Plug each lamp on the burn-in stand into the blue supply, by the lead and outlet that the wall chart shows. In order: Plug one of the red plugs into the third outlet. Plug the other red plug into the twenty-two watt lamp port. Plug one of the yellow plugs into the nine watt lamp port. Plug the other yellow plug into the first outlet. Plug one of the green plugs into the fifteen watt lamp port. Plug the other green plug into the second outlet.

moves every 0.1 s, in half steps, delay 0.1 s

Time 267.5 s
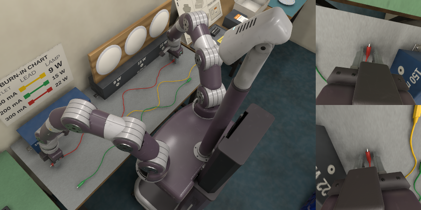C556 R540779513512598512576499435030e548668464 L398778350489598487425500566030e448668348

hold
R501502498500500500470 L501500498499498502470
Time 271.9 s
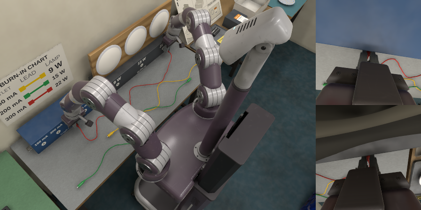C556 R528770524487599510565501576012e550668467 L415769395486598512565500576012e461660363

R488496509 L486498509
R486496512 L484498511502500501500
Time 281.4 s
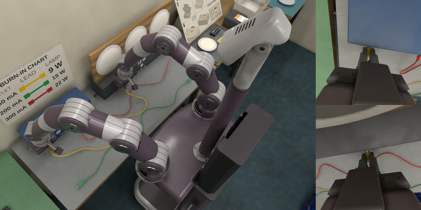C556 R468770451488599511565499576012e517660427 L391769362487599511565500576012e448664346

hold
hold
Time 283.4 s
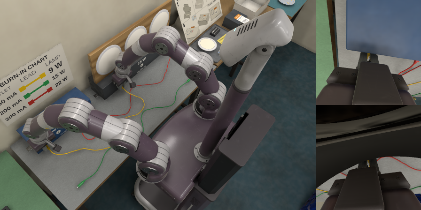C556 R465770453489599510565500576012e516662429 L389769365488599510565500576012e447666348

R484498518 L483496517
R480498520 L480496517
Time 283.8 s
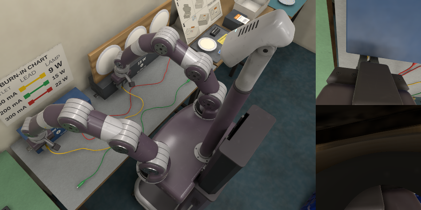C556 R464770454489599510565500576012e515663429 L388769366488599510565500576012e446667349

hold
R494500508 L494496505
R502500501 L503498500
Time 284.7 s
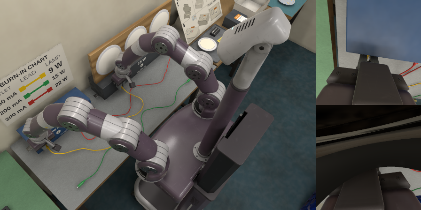C556 R464770454487598511565500576012e516662428 L388769366486598511565501576012e447666348

L500496503500500500500
hold
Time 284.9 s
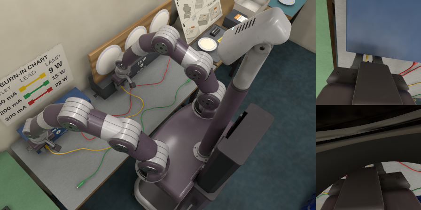C556 R465770454487598512565500576030e516662428 L388769366487598512565500576030e447666348

R500498500
R506494499 L504494498
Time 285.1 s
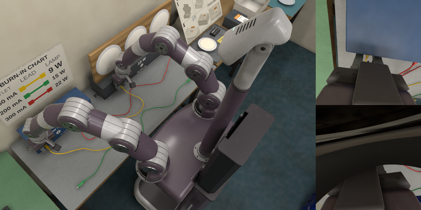C556 R465770454487598511565500576030e516662429 L388769366487598511565500576030e447666348

R524474498 L517476487500498500500
R547454500500504500500 L531460475500490500500
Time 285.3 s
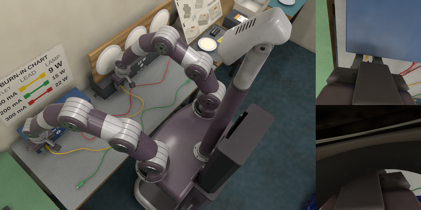C556 R464770454487598511565500576030e516662428 L388769366487598511565500576030e447666348

R584452507500522500500 L547460463500470500500
R616466518498542499500 L559476457500452500500
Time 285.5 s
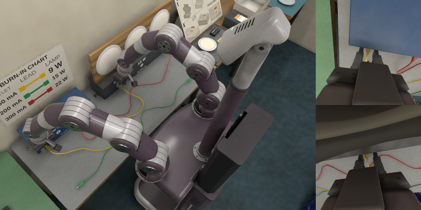C556 R469765454487598512566500576030e520657427 L390765363486598511563500578030e450662346

R628482525498556499500 L562490454500442500500
R627490527500562497500 L559498454500438500500
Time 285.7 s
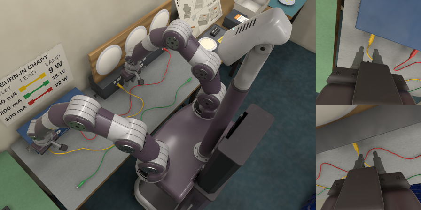C556 R476762455488598513572500569030e527652427 L394763360485598510554500584030e454657344

R623492526501566498500 L552502456498438499500
R618494525501568498500 L552504456498440499500
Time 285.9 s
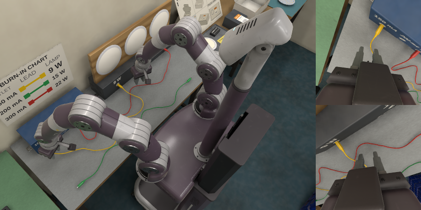C556 R493760458492599515588500548030e534649427 L402762354482598506530500595030e458654343

R614498524500568497500 L553502459498440499500
R613502526500566497500 L553502459500440500500
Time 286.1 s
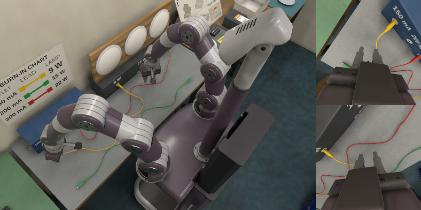C556 R505760460495598517597500526030e540646427 L407763349482598502508500600030e461652342

R613506529501566498500 L553502459500438500500
R615510530501566498500 L554502458500438500500
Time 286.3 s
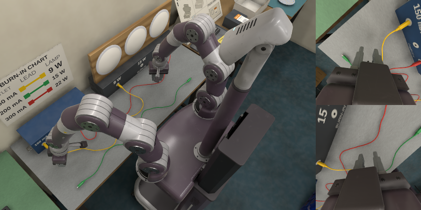C556 R513760462498599517600500509030e545645427 L411763346482598499492500600030e464651341

R617512530500566497500 L554502458498440499500
R621514532500566497500 L558502456498440499500
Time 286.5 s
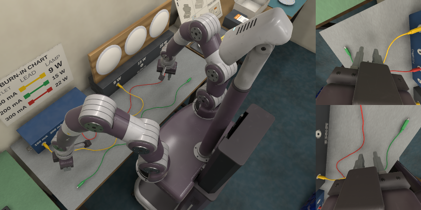C556 R527761466503599516598500480030e549645428 L417764341482598495465499594030e467649339

R619516531501562498500 L558502456500444500500
R612514530502554497500 L555502459500450500500
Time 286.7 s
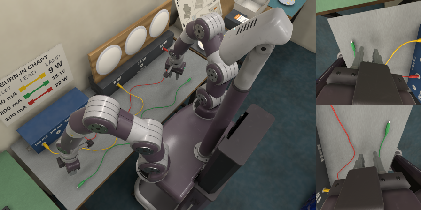C556 R539763469507599514591500458030e553646431 L423764336484598491446499584030e469649338

R588510523501534496500 L545502466498466499500
R560506517501516496500 L532500474498480499500
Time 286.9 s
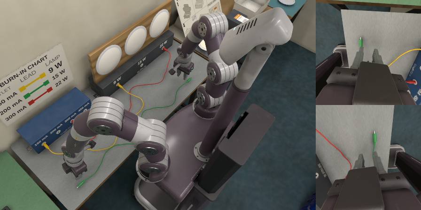C556 R551765472510599513580500441030e557646433 L429765332486598489432499573030e472648337

R531502508501506498500 L518500486
hold
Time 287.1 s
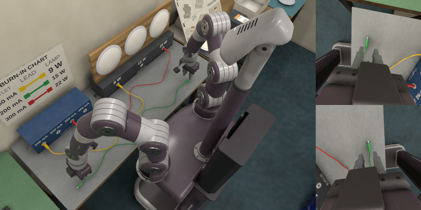C556 R557765473511599512576499435030e560647435 L432765329487598487426499567030e474648336

hold
hold
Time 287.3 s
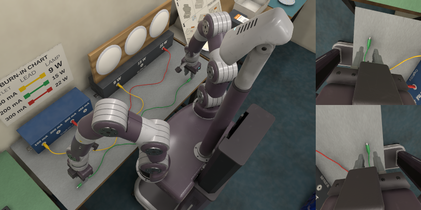C556 R559766474511599512576499435030e561647435 L433765329488598487425499567030e475648335

hold
hold
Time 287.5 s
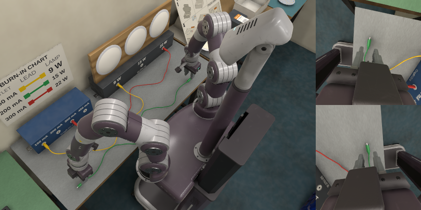C556 R559765474512599512576499435030e560647435 L433765329488598487425500567030e475648335

L500500497
hold
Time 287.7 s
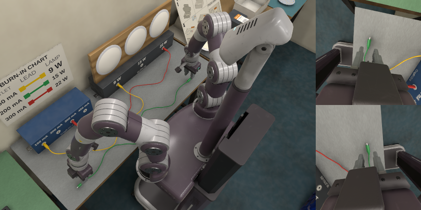C556 R559765474512599512576499435030e560647435 L433765329488598487425500567030e475648335

hold
hold
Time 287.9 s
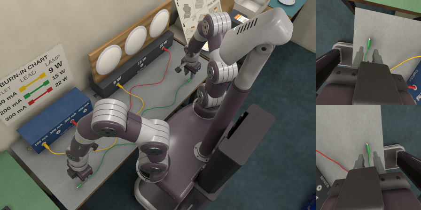C556 R559765474512599512576499435030e560647435 L433765328488598487425500567030e474648335

R502510501e495502521 L500510497e502500501
R502524504e496500519 L496524495e472512497
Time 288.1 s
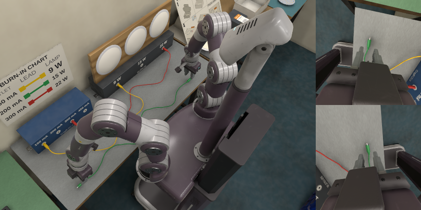C556 R559766474512599512576499435030e560647435 L433765328488598487425500567030e474648335

R504538505e493528530 L494536495501498498500
R504544505e493534530 L494544495e475516497
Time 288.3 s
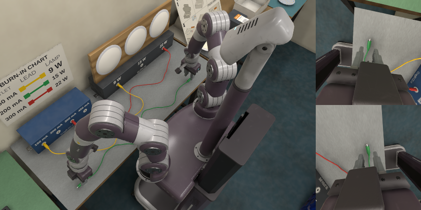C556 R559769474512599512576499435030e560648438 L432768328488598487425500567030e472649335

R504542505 L495542494
R505534504 L496534495
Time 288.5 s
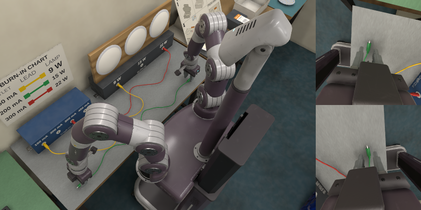C556 R559773475512599512576499435030e559652441 L432772327489599487425500566030e468652335

R505524504 L498524496
R504516501501500498500 L500518497
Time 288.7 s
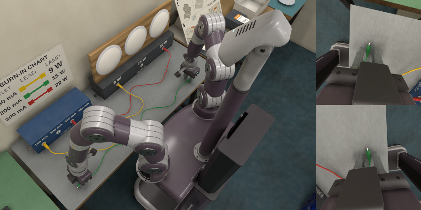C556 R560777475512599512576499435030e559655444 L431777327489599487425500566030e466655334

R502508501 L500508497
L501502498
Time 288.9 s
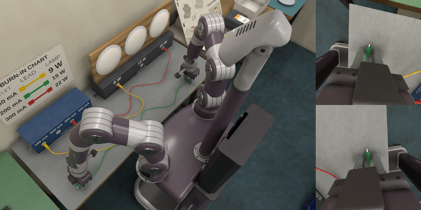C556 R560779476512598512576499435030e559657444 L431779327489599487425500566030e465657334

hold
R503500500500500500470 L500498500500500500470
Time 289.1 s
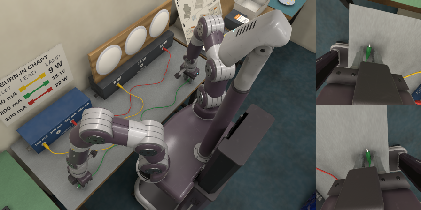C556 R560779476513598512576499435030e559657444 L431779327489599487425500566030e465658334

hold
R501500498 L501500498
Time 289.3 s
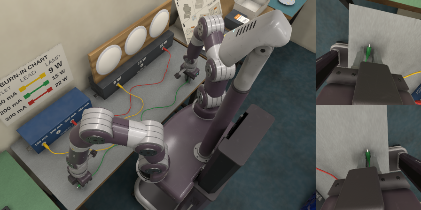C556 R560779476513598512576499435015e559657444 L431779327489599487425500566027e465658334

hold
hold
hold
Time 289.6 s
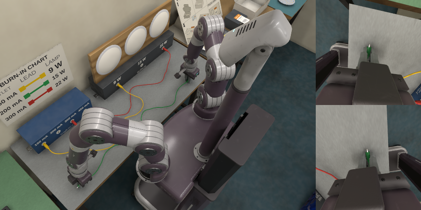C556 R560779476513598512576499435012e559657444 L431779327489599487425500566011e465658334

R483474503500496500500 L495474514500504500500
R464450505500488500500 L485450531500510500500
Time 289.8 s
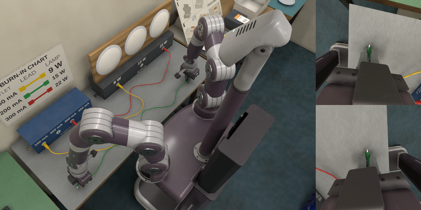C556 R560779476513598512576498435012e559657444 L431778327489599487425500566011e465658334

R444448508500470500500 L474448548500530500500
R430464510499450502500 L469464559500550500500
